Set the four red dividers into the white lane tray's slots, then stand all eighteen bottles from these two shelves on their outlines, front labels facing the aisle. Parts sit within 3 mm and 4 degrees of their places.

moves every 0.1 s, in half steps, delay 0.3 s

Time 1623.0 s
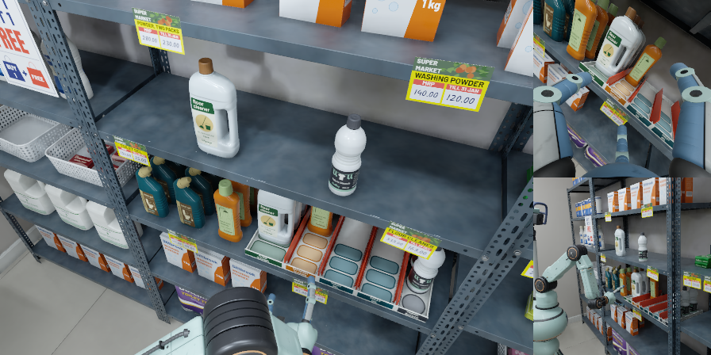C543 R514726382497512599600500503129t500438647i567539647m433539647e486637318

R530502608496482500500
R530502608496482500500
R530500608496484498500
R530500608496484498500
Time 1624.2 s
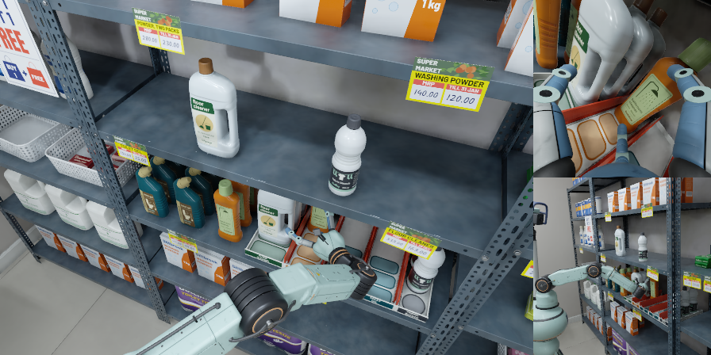C543 R531727444461519590592500540136t500424647i566538647m435538647e490673349

hold
hold
hold
hold
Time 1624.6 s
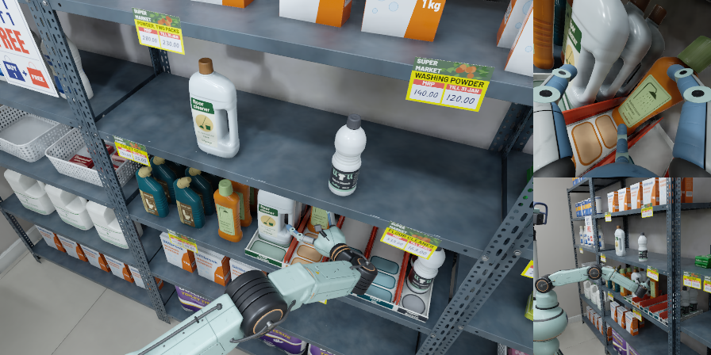C543 R532727447461519590592500540136t500424647i566538647m435538647e490676350

R477502493502506500500
R451504485502514500500
R430502478500520498500
R416504475498522498500
R410506474498524500500
R410510478498524502500
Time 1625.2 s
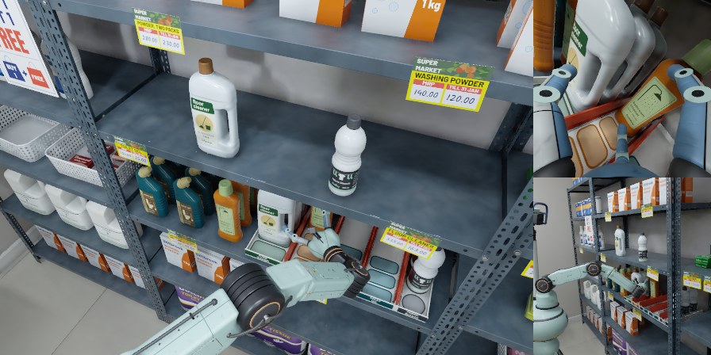C543 R527727445465518592594500535136t500424647i566538647m435538647e487667350

R413510484498522502500
R413510490498520500500
R406510498498522500500
R395512501496524500500
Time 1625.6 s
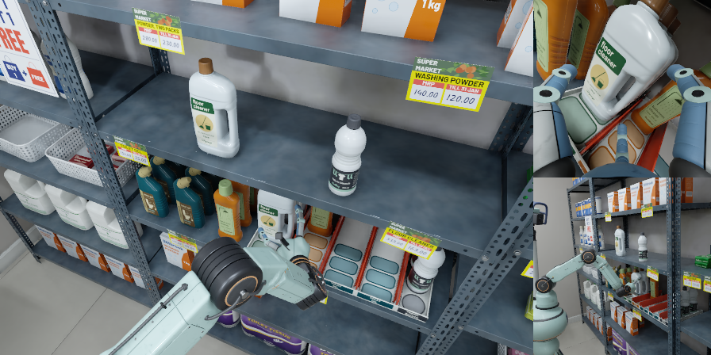C543 R511728441481518596598499520136t500424647i566538647m435538647e476647351

R393514504496526500500
R391514504498528502500
R389512506498528502500
R393512506498528500500
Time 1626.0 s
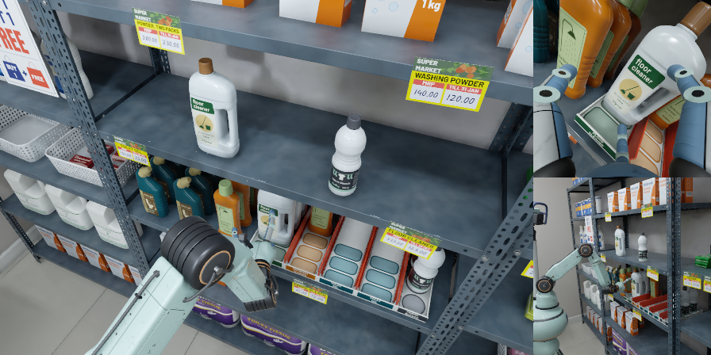C543 R487731440500520598600499500136t500424647i566538647m435538647e463638356

R393512506500528500500
R393512506500528500500
R394512509498528500500
R394512511498528500500
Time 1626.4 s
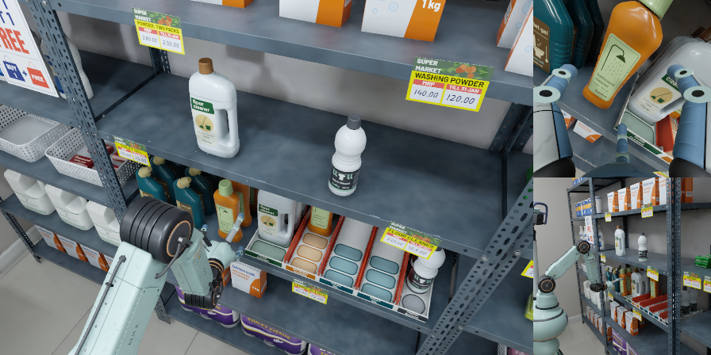C543 R463733441521521595598500479136t500424647i566538647m435538647e443635366

R400512515500528500500
R411512520500526502500
R441508526496520504500
R473504525494512503500
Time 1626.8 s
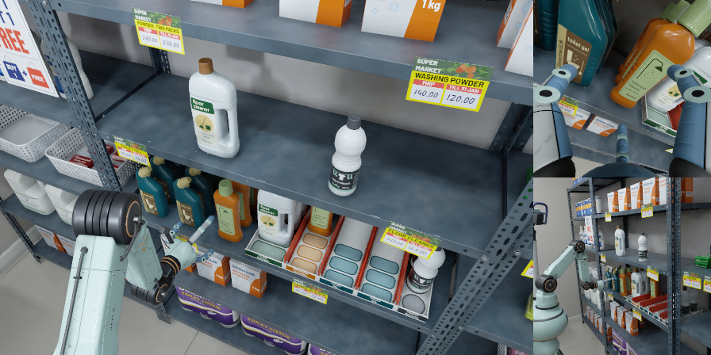C543 R440736443540522589591500460136t500424647i566538647m435538647e417637374

R492502515496504504500
hold
hold
hold
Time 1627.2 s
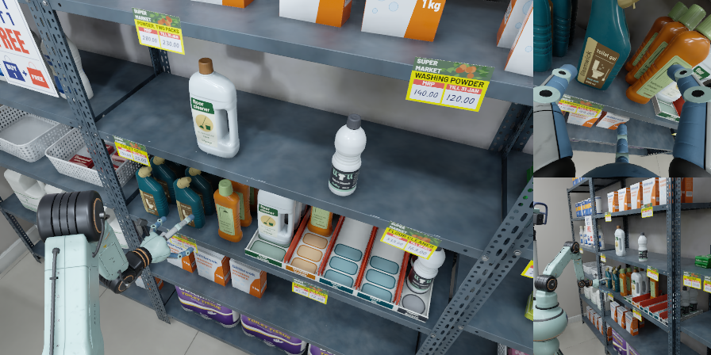C543 R427738448552525582584500446136t500424647i566538647m435538647e402639375

hold
R502500500
R504500500
hold
hold
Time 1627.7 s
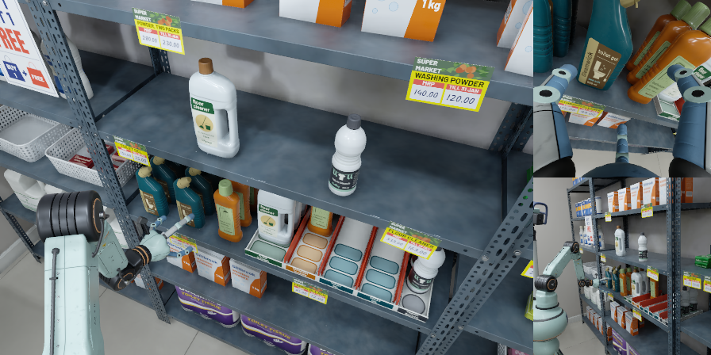C543 R427738449552526582584500446136t500424647i566538647m435538647e402639375

hold
Rt500487496i489493502m511494502
Rt500479490i479488504m521488504
Rt500477487i479488503m521488503
Rt500482488i479488501m521488501
Rt500489493i480488499m520488499
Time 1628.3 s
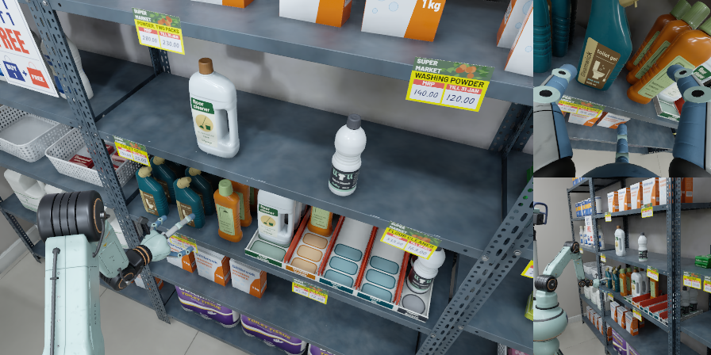C543 R427738449552526582584500446135t500422646i564537647m436537647e402639375

Rt500491494i480489498m520488498
Rt500494495i483490497m517490497
Ri486492497m514492497
hold
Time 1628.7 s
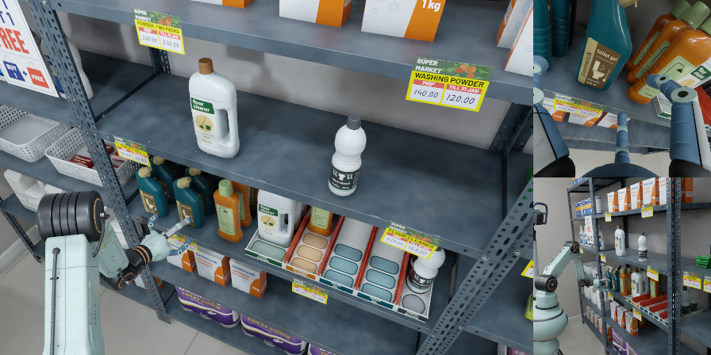C543 R427738449552526582584500446115t500398633i541524650m459524650e402639375

hold
hold
hold
hold
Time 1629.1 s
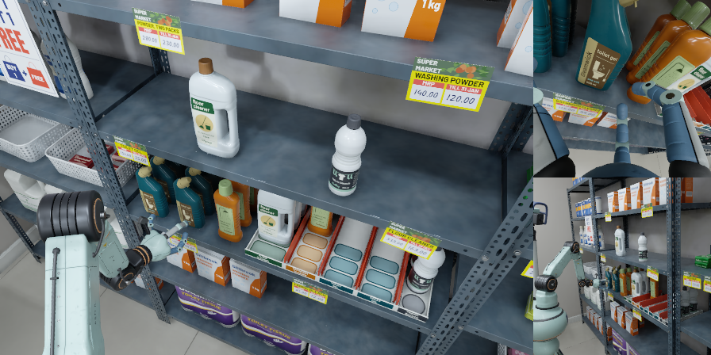C543 R427738449552526582584500446088t500390628i520512647m480511647e402639375

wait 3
R508498515
R517498532500502500500
R523498545
R527498551500502500500
R529498549500502500500
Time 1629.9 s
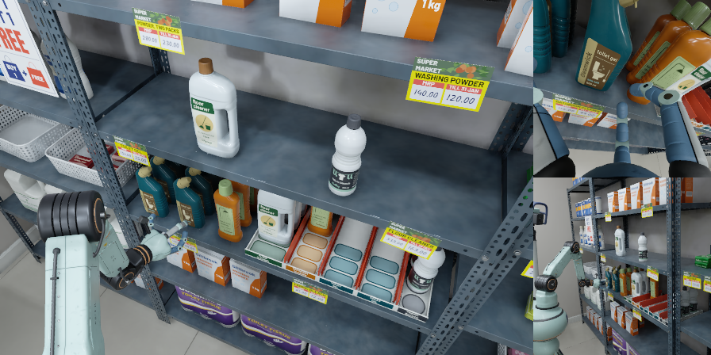C543 R427738449552526582584500446085t500390627i518511646m482511646e403639375

R527498545
R526500541
R524500537
R521498532
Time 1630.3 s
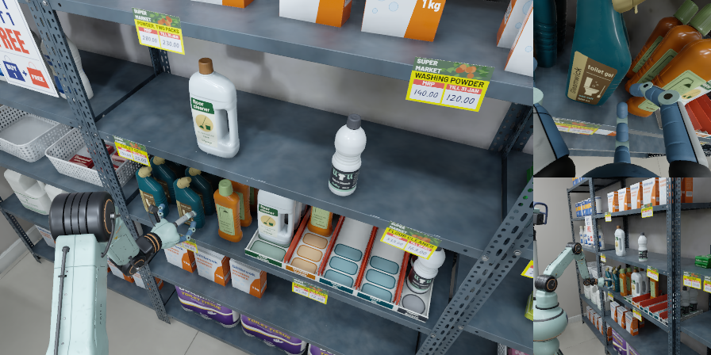C543 R434737461553526581583500445085t500390627i518511646m482510646e407642377

R517500526
R511500513
hold
hold
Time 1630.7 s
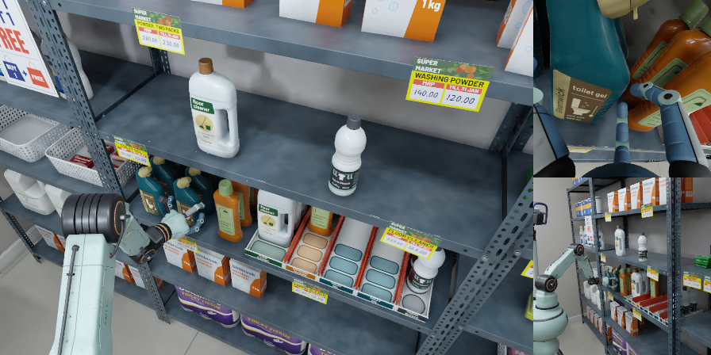C543 R439737469553526581583500445085t500390627i518511646m482510646e410644379

hold
Rt500502502
Rt500514512
Rt500524517
Rt500522514
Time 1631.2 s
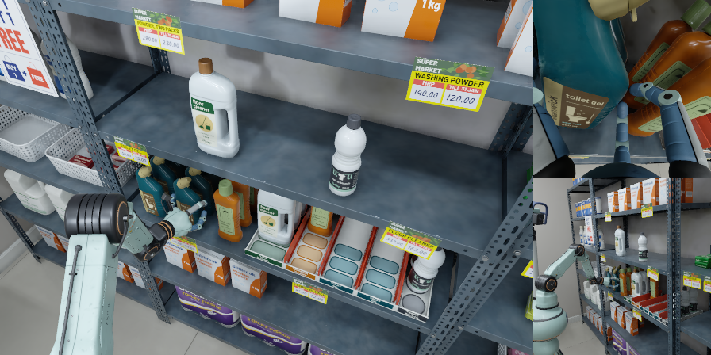C543 R441737471553526581583500445085t500390627i518511646m482510646e411645379

Rt500527512
Rt500533509
Rt500539509i500496500m500493500
R502502500t500540507i499489499m500486498
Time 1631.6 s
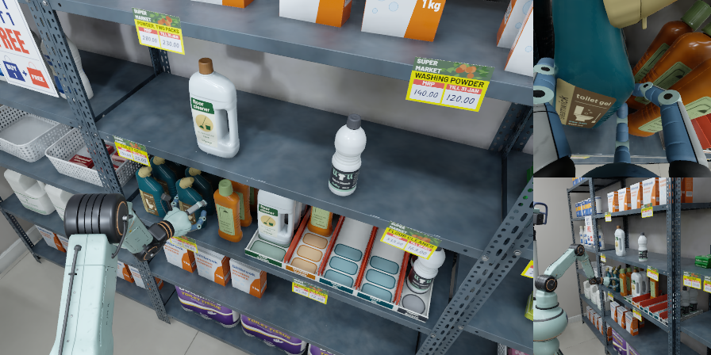C543 R440737471553526581583500445074t500407641i518511646m482512647e411645379

Rt500539504i498480497m503480496
Ri493478495m507478494
Rt500533504
hold
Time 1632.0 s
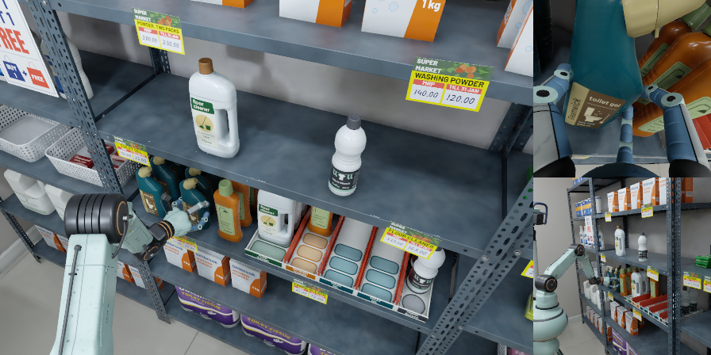C543 R440737471553526581583500445074t500421646i519520648m482521648e411645379

hold
R502498502
R500494502
R500488500
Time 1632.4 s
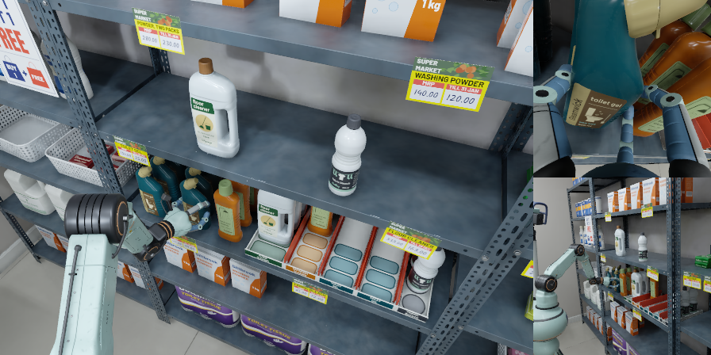C543 R440737471553526581583500445073t500423646i519521649m482522648e411645379

R500480500
R500474500
R500472500
R500478500
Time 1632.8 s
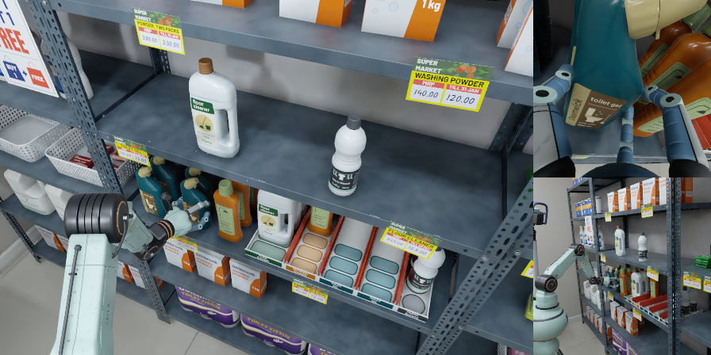C543 R441736471553526581583500445073t500423646i518521649m482522648e411644379

hold
hold
R505496476
R514494449
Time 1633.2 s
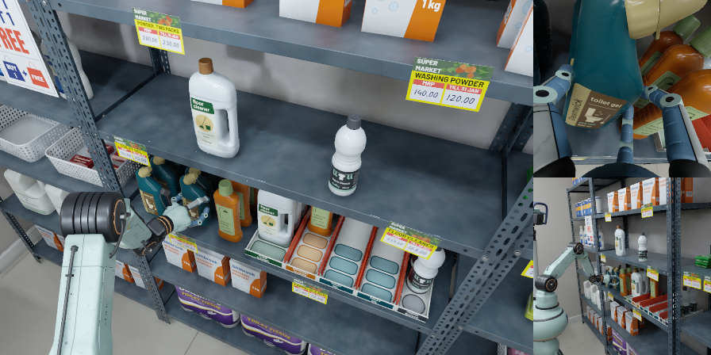C543 R441731471553526581583500445073t500423646i518521649m482522648e411641377

R524492426
R533492415
R547492419
R561492424
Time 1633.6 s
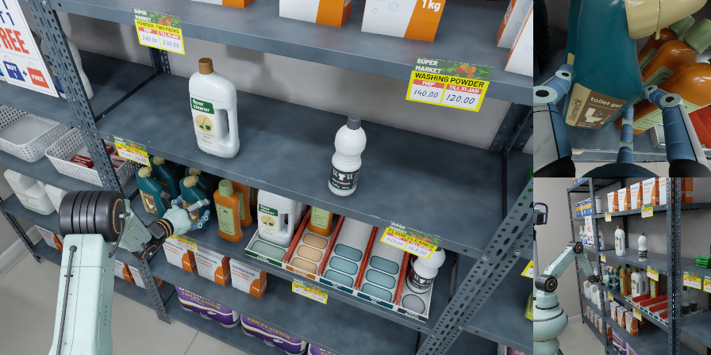C543 R442731466553526581583500445073t500423646i518521649m482522648e412638375

R576492432500500502500
R585494439
R588492445502500500500
R584494451
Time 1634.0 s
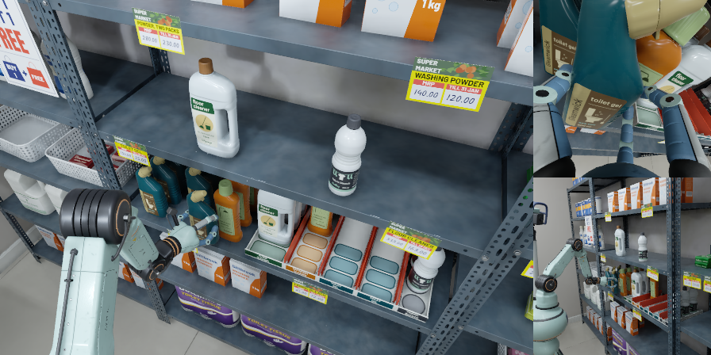C543 R450730450553526581584500445073t500423646i518521649m482522648e419632369

R577494456
R575496460
R572496464
R574498464
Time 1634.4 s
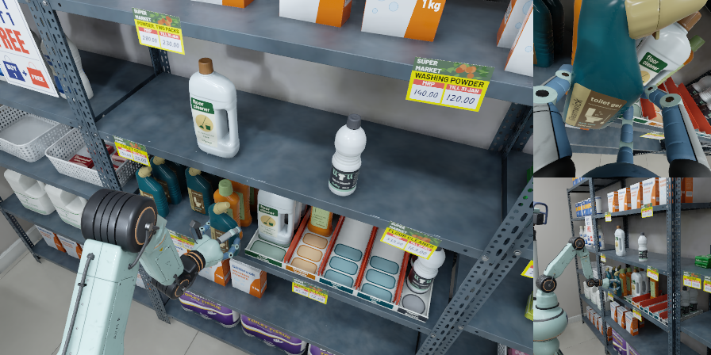C543 R470729436552526581584500446073t500423646i518521649m482522648e432629364

R577498462
R579498462
R579496462
R579496462
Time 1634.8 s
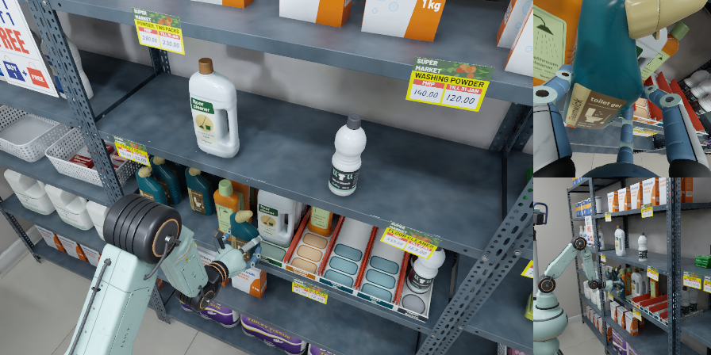C543 R487728427552526581584500446073t500423646i518521649m482522648e444628359

R579498462
R579498462
R581496461
R583498459
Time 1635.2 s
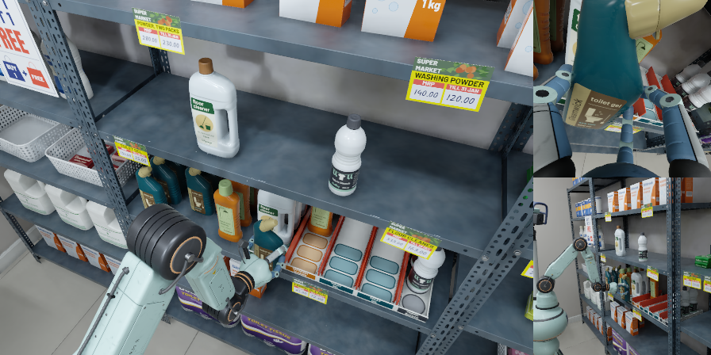C543 R504728419552526581584500446073t500423646i518521649m482522648e455629352

R583498459502500500500
R585498459
R585496459500500500500
R587498457
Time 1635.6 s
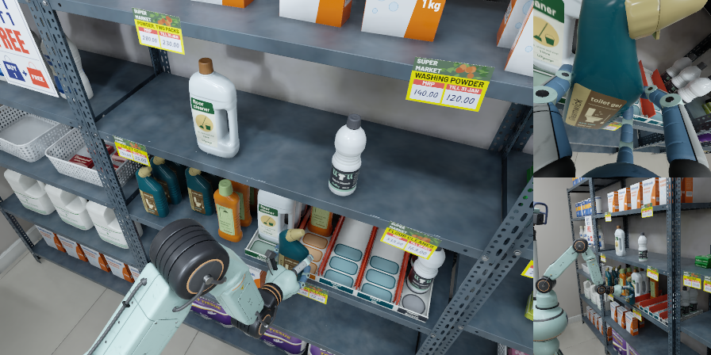C543 R522728410552526581584500446073t500423646i518521649m482522648e465630345

R589496457
R591496458
R591496460
R586498465
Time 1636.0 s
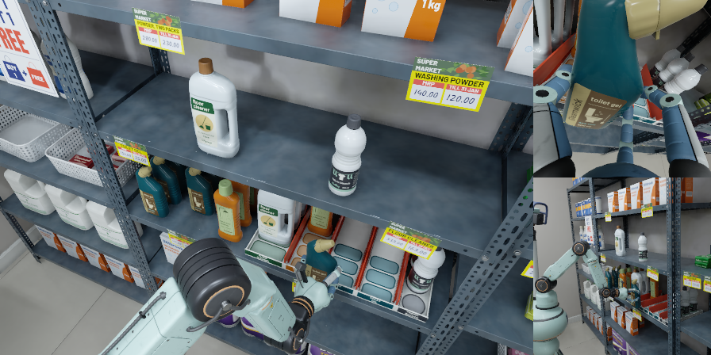C543 R541728401552526581584499446073t500423646i518521649m482522648e475634337

R584496471
R581494481
R573494496
R563494513502502500500
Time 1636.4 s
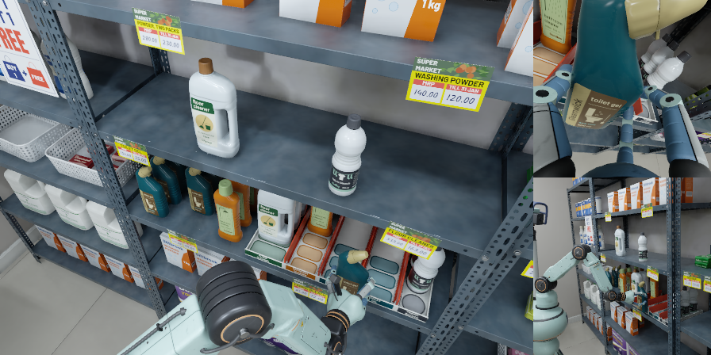C543 R561728392552526581584499446073t500423646i518521649m482522648e483639329

R551494534
R541492551
R535490564502504500500
R531490570
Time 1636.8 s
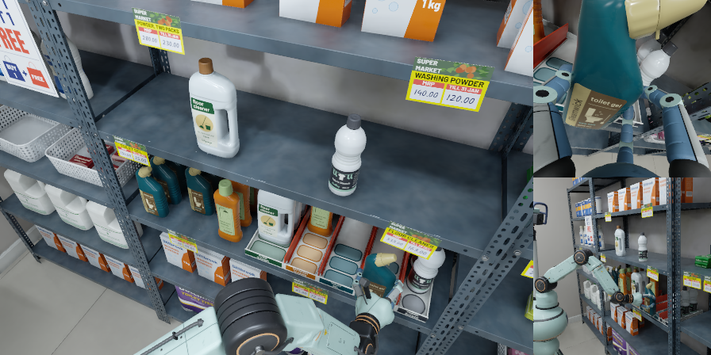C543 R578728391553526581584499446073t500423646i518521649m482522648e489647327

R524496571500504500500
R523504569
R523518567
R524528561
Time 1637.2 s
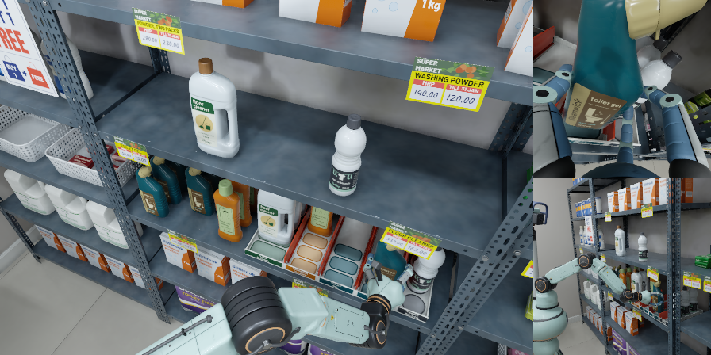C543 R587726404554526580583499444073t500423646i518521649m482522648e491654333

R519528550
R512520540
R504508523
R499500506
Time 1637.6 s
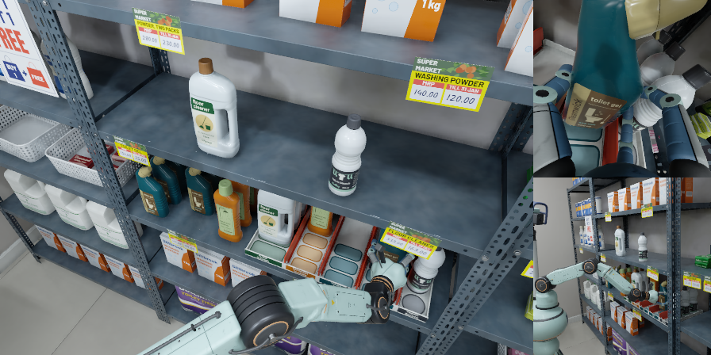C543 R593730418555526579582499443073t500423646i518521649m482522648e493666340

hold
hold
hold
hold
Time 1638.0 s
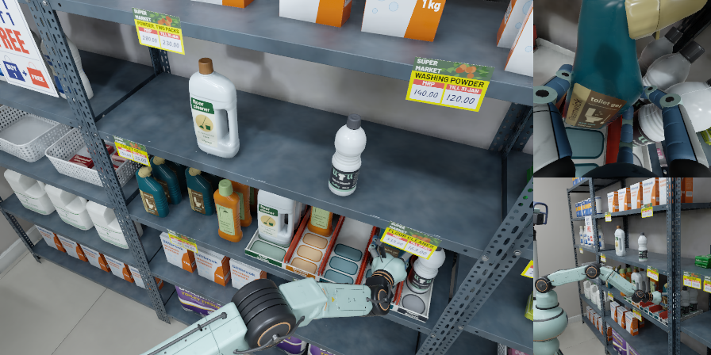C543 R596733423555526579582499443073t500423646i518521649m482522648e494672342

hold
hold
R502502504502498500500
R505508509502496500500
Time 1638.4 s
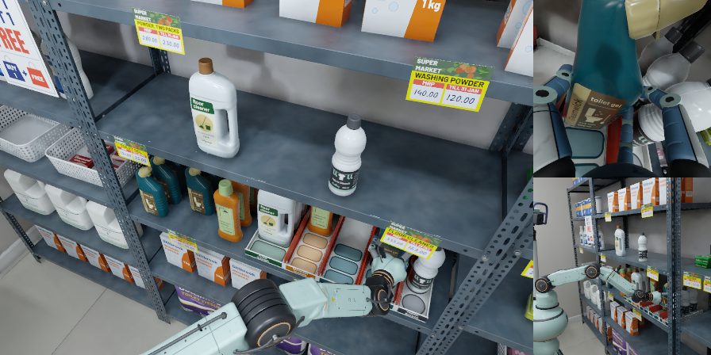C543 R595733423555526579582499443073t500423646i518521649m482522648e494672342

R505510509
R505506507500498500500
R502502504
hold
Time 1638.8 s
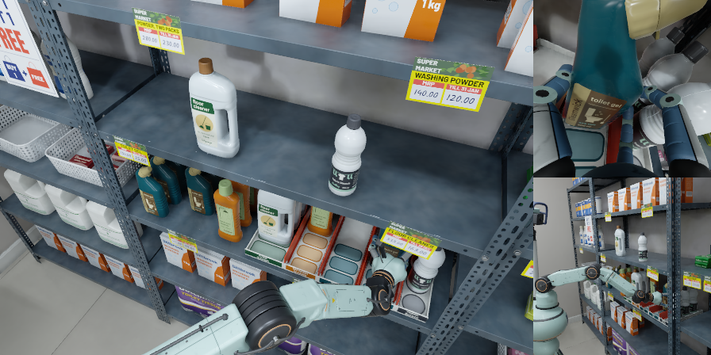C543 R596734424554526580583499444073t500423646i518521649m482522648e494675342

hold
hold
hold
hold
hold
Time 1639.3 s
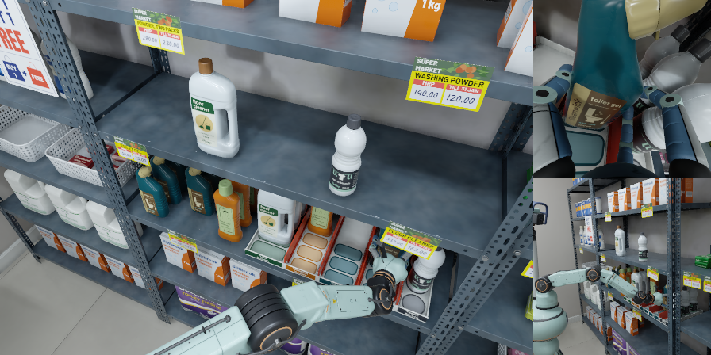C543 R597736425554526580583498445073t500423646i518521649m482522648e495677343

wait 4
R498496498502498500500
hold
R500498498
hold
hold
hold
Rt500493499i514508500m487508500
